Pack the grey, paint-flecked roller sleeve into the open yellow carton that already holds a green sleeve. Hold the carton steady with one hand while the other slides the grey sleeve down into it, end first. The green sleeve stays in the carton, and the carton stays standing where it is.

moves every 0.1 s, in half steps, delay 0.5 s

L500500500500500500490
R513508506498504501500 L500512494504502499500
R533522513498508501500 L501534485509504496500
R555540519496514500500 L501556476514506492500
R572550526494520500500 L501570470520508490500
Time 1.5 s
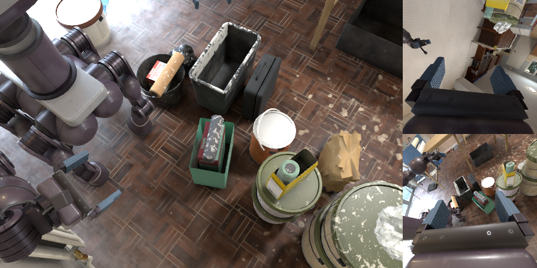C564 R442651299562535570566525429094e354681311 L497678447521524405597508524094e404663514

R580554529492522501500e527510547 L499576464522510489500
R582556528492524501500e532508550 L498578462522512489500
R583558526492524501500e531506548 L497578460522512489500
R582556524494524500500e533502545 L497576460522512491500
R583554521494522500500e536500544 L497576460522512491500
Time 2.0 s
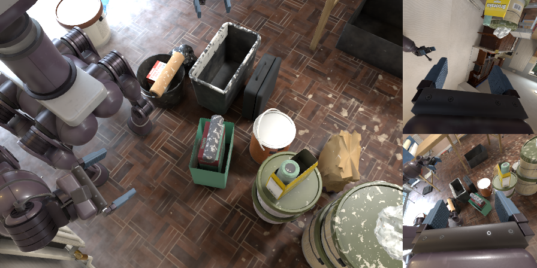C564 R453658303569537562558523422094e357683317 L498689442519532407598501520084e407665512

R583556521491522499500 L497576458522514489500
R583558521491524499500 L496576457522514489500
R583556521494524500500 L496572457521514492500
R583554519494524500500 L495572459521514492500
R585556519493524498500 L496574457521516492500
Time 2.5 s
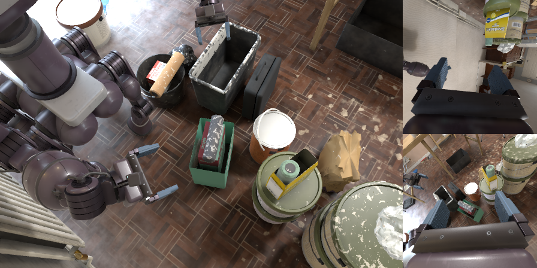C564 R475673311580541544540518410094e366684329 L497710432512549414599489508084e415669506

R575550516493522498500e550480534 L496566461519514493500
R561540513494518500500 L497552469515512494500
R538524509496512500500 L496532480509508496500
R516512502 L499514492
hold
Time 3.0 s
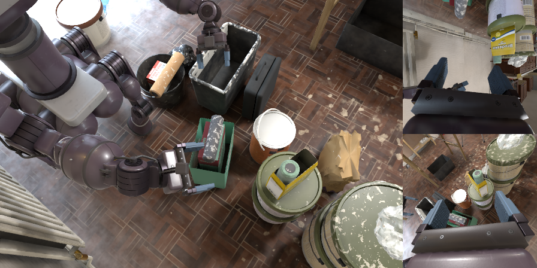C564 R498689316587542524520512403094e378681338 L496731420505564424598481491084e424674498

hold
hold
R498510501501500502500 L496508501501500502500
R496530501503500503500e500526504 L493524505e499516503
R497552503e500552506 L491544505503500503500e500532504
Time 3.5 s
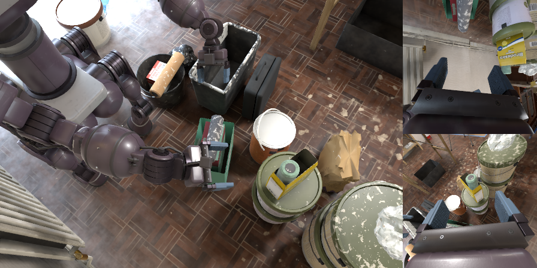C564 R507695319589543515512509401094e384678342 L496739416503570428596479483084e427676493

R497568503501500504500e498568505 L494558507e501540504
R501556502e500564500 L501554502500500500500e504540500
R498548501e500560500 L499548503e504538500
R500542500e501558504 L500542500e505536502
R502534499e503556503 L502538499e506534504
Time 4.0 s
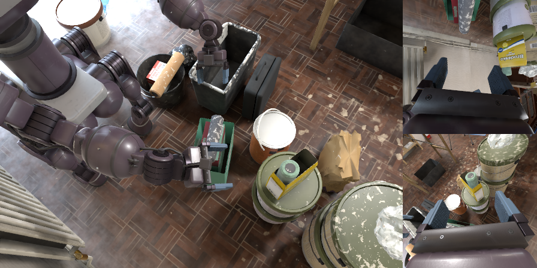C564 R506702319588544515511511401094e384683343 L494745417501571430597481483084e427679493

R503530501e503554503 L502534499e505534502
R504528499499500498500e505552502 L505534496e505534502
R503522497e505552502 L507528495499500498500e505534502
R505510496499500496500e508550503 L509518495497500497500e507530506
R505494496499500496500e510528503 L510502494497500497500e506518504
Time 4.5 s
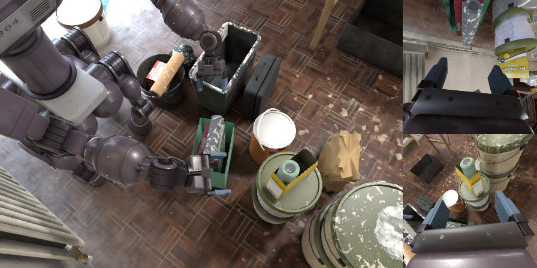C564 R505716319588545515511511401094e384700344 L494758417501571430597482483084e428689494

R506488498 L509496495e503506501
R501492502499500498500 L501496497499500498500e499498498
L496506501
hold
R502504499
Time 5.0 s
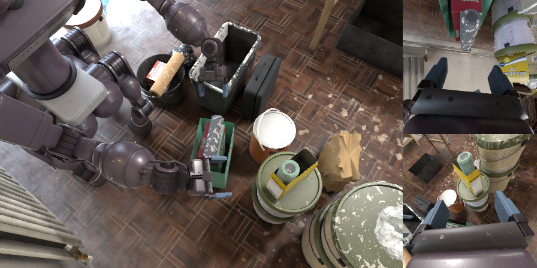C564 R507721318589544515512510401094e386713344 L496764416502570429597480483084e430698495

R519510499494496502500 L498506501503500501500
R539520500488490502500 L499512498
R559528503484484502500 L500518496504498500500
R573534500479482502500 L500522496507498502500
R580534501477480502500 L500522496507500502500
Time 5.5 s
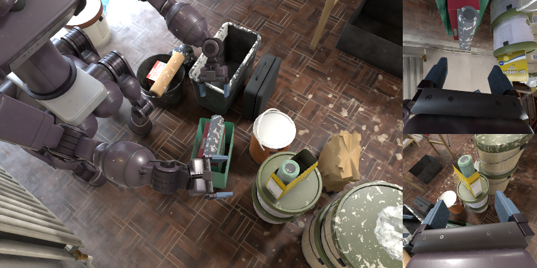C564 R507719319589543515512509401094e386712344 L496763416502570428596479483084e430697494

R578536502477480502500 L500520494507500502500
R566534504481482501500 L500518494507500502500
R550528506486486501500 L500514496505500502500
R527518504490492502500 L499508498
hold
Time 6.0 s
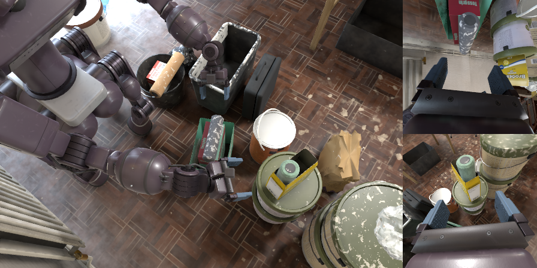C564 R524727319586547520526494404094e400706332 L496768415502573432597481483084e432699492

hold
hold
R501500502
L500500500
hold
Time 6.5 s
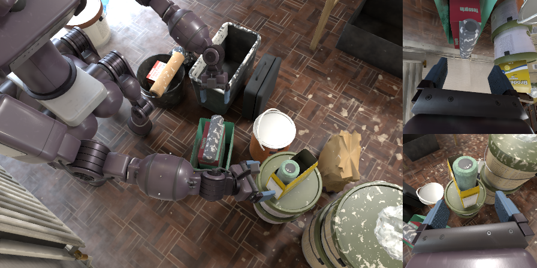C564 R535732321583550523536483408094e411698325 L496771414501576435597483482084e433700491

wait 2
R499510503e497508493 L499506503
R495532504503500501500e490526463 L493524505503500501500e493518498
R493552503e488546440 L490542506503500503500e490532497
R496552500e489552440 L494546502e494540496
R503530501e497546448 L506534498e498538494
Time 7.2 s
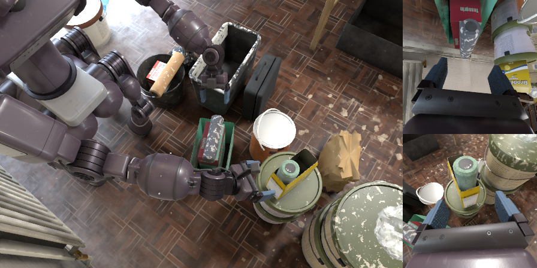C564 R535732321583550523536483408094e411698325 L496771414501575434597483482084e433700491

R507508497e502528456 L510518494497500497500e500530494
R507496495499498498500e504508466 L510506494e500516494
R503490497e502496482 L507498495
R499496498499500498500e500496496
hold
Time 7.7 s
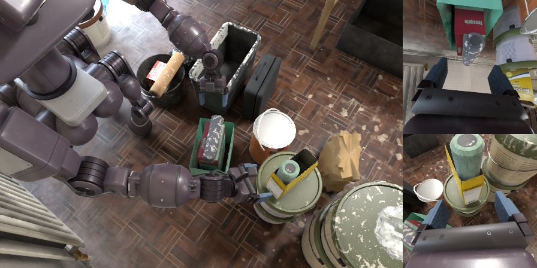C564 R534743322583551524536484408094e409709313 L495780415500576436597485482084e432708490

L498502501
L499506498
L501530485
L502552473499500498500
L503560469
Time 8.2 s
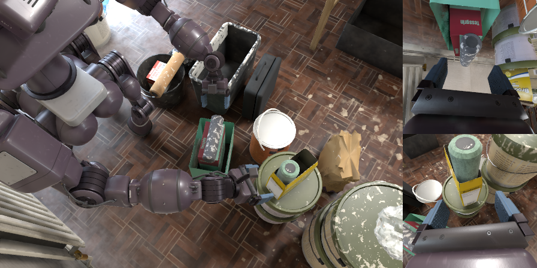C564 R535742321583550524536483408094e410710308 L496781414501576435597483482084e432710489

L503556469
L503544475
L502528484
L499514492
L499504498
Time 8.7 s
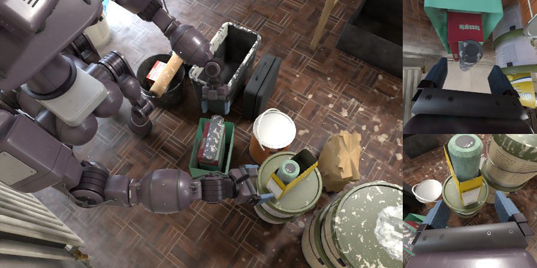C564 R535742321583550524536483408094e410710308 L497790409502575434597482482084e434714482

hold
L501500502502500499460
L500500500502500499460
L500500500500500500460
L500500500500500500460
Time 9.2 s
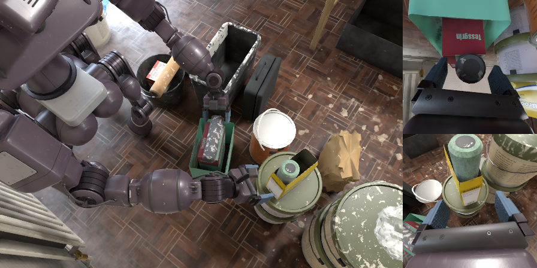C564 R535742321583550524536483408094e410710308 L497797405502575434597482482084e435717476

L500500500500500500470
hold
hold
hold
hold
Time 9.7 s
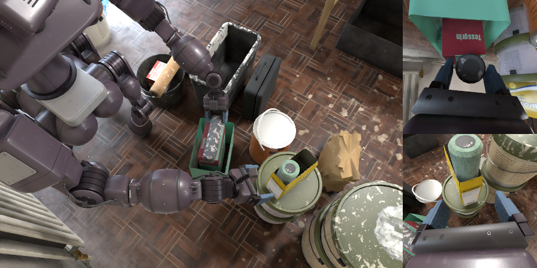C564 R535742321583550524536483408094e410710308 L498797405502576435597482482053e436717476

hold
hold
hold
hold
R524512506 L504470499
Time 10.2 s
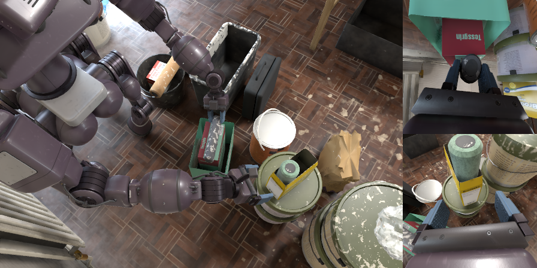C564 R535742321583550524536483408094e410710308 L498797405502576435597482482037e436717476

R545524510 L507436497499502498500
R554526513498500501500 L515420494498512490500
R549530511 L520418490497520482500
R544526509 L524424489498526477500
R536520505 L523434487499528475500
R531514497500502500500 L523440487498528473500
R520512501498502501496 L525442486496526474500
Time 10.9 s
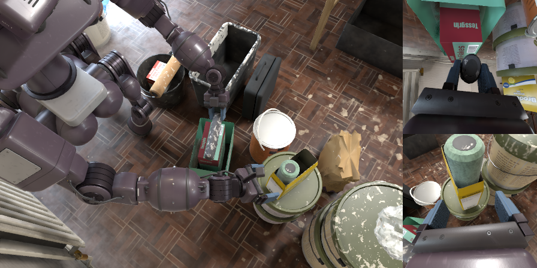C564 R543746323583550524536483408094e419703311 L499786404502576435595479479037e436714481

R507508506 L527442485497526475500
L526442484499526475500
R500502500501500502496 L527444481499526475500
L529444480498526473500
R500500500500500500496 L531444481498528473500
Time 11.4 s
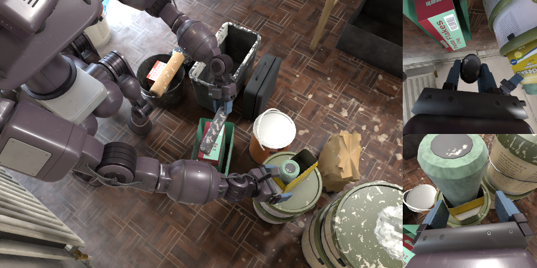C564 R552751325583550523536483408094e437687321 L505768401503574433579458456037e443709488

L531446481499528475500
R502500499500500500496 L533446479499526475500
L532446477499524475500
R500500500500500500496 L532446477498526473500
L534448476498526473500
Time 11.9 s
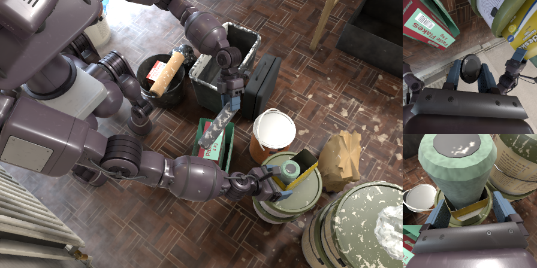C564 R552752326583550524536483408082e438686322 L514751395504573432550439438037e454704490

R500500500500502500496 L536448475499526475500
L536448475499526475500
L536450475498526473500
R499500498500500500500 L537450475498524473500
L539450472500524472500
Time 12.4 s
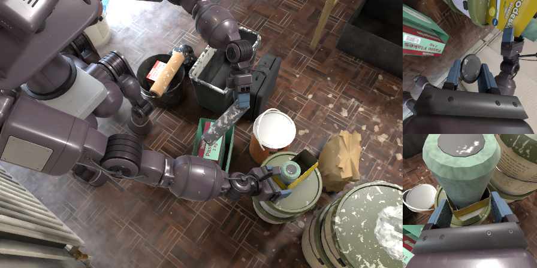C564 R552752326583550524537483409079e439685322 L522738390505572430520431430037e466698489

L538450470500526472500
R502500499500502500506 L538452470500526472500
L538452470498524473500
L540454470498524473500
L539454468500524472500
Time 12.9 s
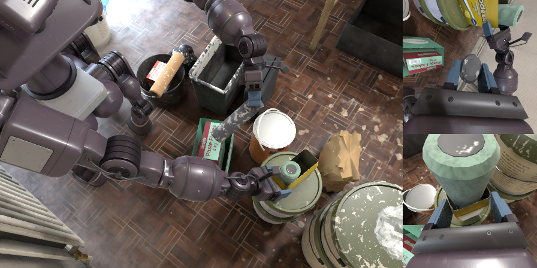C564 R552752326583550524537483409078e438686322 L532724383506570429485430430037e479693486

L541454467500524472500
L540456465500524472500
L542458464500524472500
L541458462500524472500
L540460461502524471500
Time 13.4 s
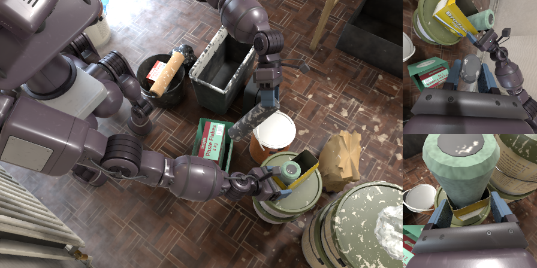C564 R552752326583550524536483408078e439685322 L543711375507568427451439438037e490687479

L542462460502524471500
L542462458500524472500
L540466454500524472500
L541468450502524471500
L540474448502522471500
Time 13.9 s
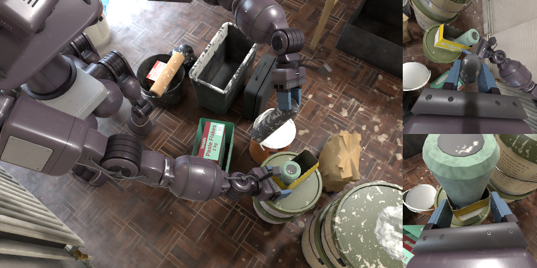C564 R552752326583550524536483408078e439685322 L554700365508567426424456452037e501683468

L537480445499522470500
L531490441500522472500
R500500500500500500500 L520500447501520476500
L510508460501514480500
L504506477500508489500
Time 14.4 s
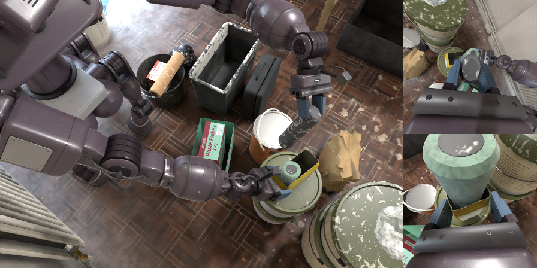C564 R552752326583550524536483408078e439685322 L566691352509566425406480471037e509679452

hold
hold
hold
hold
L493510505
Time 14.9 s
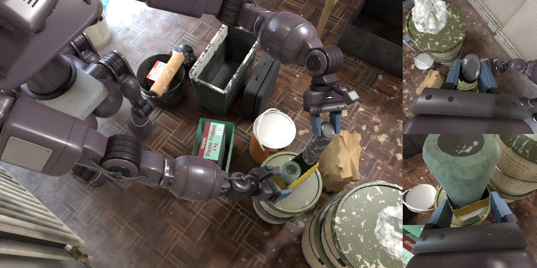C564 R552752326583550524536483408078e439685322 L571691340510564424401500486037e512678440

L490520508499500498500
L493528505
L496532501
L498532501
L501530502
L500528500
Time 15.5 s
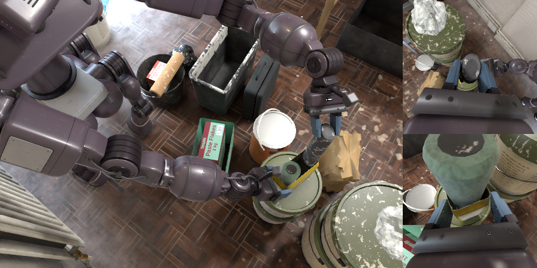C564 R552752326583550524536483408078e439685322 L570693341510564424401500487037e511679441

L499524498
L500514500
hold
hold
hold
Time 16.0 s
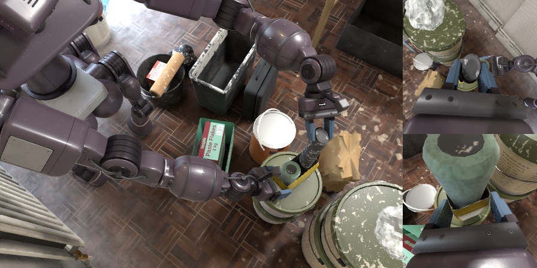C564 R552752326583550524536483408077e439685322 L570701341511564424401500487037e509683441

L500526500
L500552500
L499572498
L499576498
L498580501
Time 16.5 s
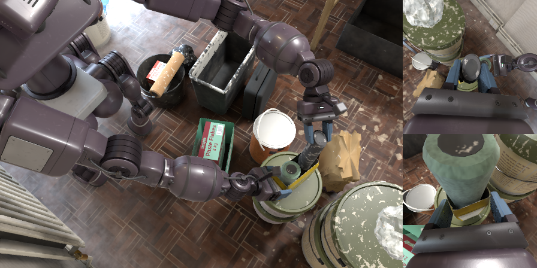C564 R552752326583550524536483408077e439685322 L570703341511564424401500487037e509683441

L498578501
L499574498
L499566498
L498550501
L501532502
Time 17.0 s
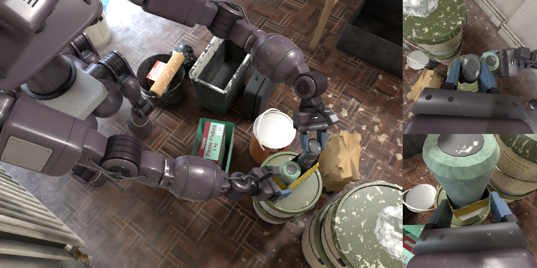C564 R552752326583550524536483408077e439685322 L570721341511564424401500487037e504690438

L501516502
hold
hold
hold
L500506500
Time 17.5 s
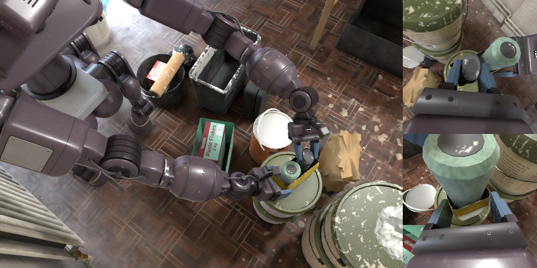C564 R552752326583550524536483408077e439685322 L570737342511564424401501486037e501695433

L500510500500500500515
L499508498
hold
hold
R500500500500500500516 L501496502
L499480509
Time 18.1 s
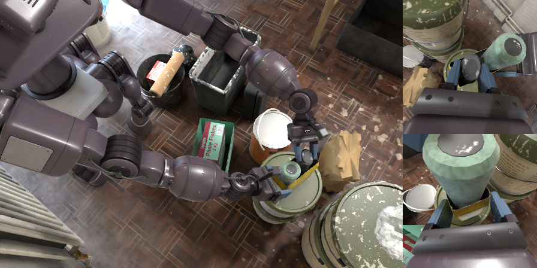C564 R552752326583550524536483408077e439685322 L570739342511564424401501486037e500696432

L498458518
L498440529
L498430539500500500540
R500500500 L495428549500500500540e513472566
R500498496 L496434551500500500540
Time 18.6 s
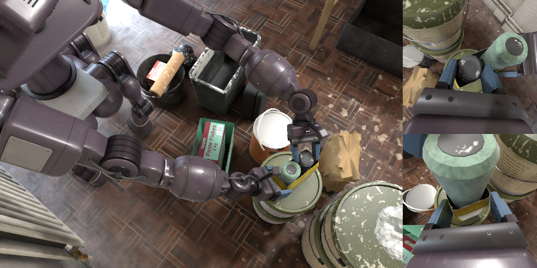C564 R552752326583550524536483408077e439685322 L570737342511564424401500486052e501695433

R502488482497502499500 L497452542500500500540
R490488487e454548454 L496468529501500502540
R477496507502498499500e447552446 L496476523501502502527
R473498513e455538455 L499476524
R475492503e460530464 L499476524
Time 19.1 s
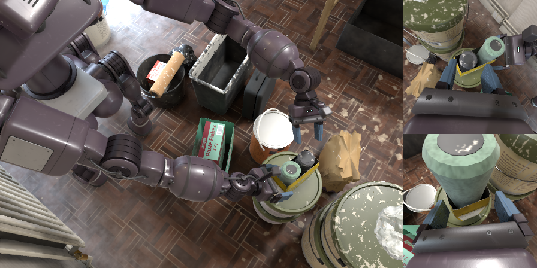C564 R552752325583550524536483408093e439685322 L568719353511564424401501486052e503689449

R466480494503500501500e447538456 L498474527
R450472492 L496476529
R439468487 L497478525
R429464489 L499488513
R425464490
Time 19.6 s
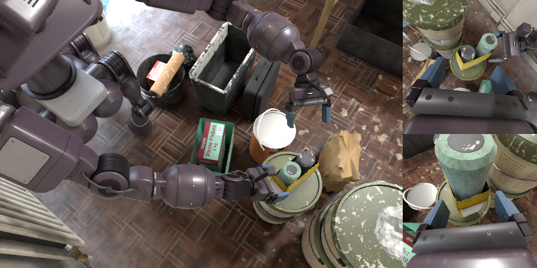C564 R547749324583550523536482409093e427696310 L567711360510565424401500487094e503686457

R435470493
R452478499
R477488501 L500500500
hold
hold
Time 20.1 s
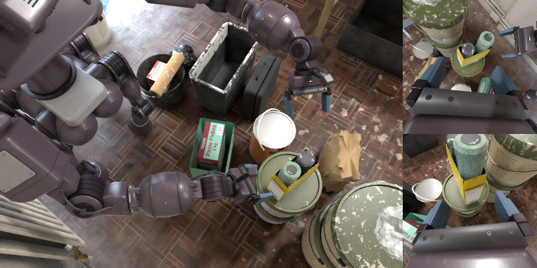C564 R530741321583551523536483408093e406709299 L567707365510565424401500487094e503683462

L500500500499498498500
hold
R500500500
hold
hold
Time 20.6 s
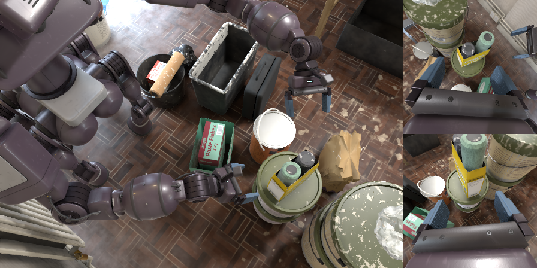C564 R524737320583551523536483408093e399712297 L567707365510565424401500487094e503683462

hold
R499502498
hold
hold
hold
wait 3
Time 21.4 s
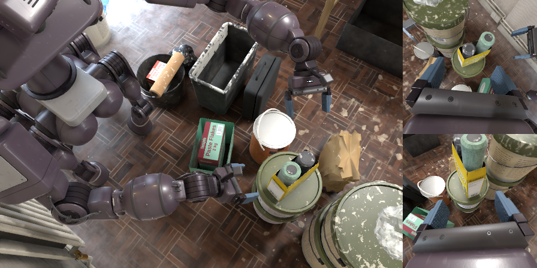C564 R524738320583550523536483408093e399712297 L567707365511564424401501486094e503684462

hold
hold
hold
hold
hold
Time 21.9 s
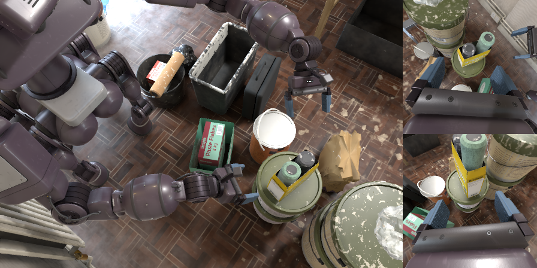C564 R524738320583550523536483408093e399712297 L567707365511564424401501486094e503684462

hold
hold
hold
hold
hold
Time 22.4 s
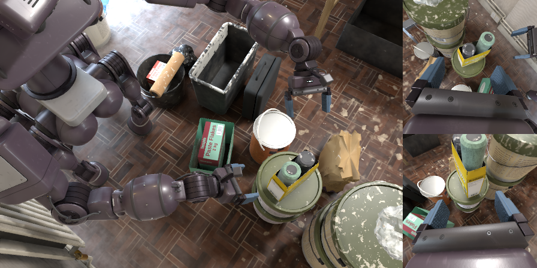C564 R524738320583550523536483408093e399712297 L567707365511564424401501486094e503684462

done
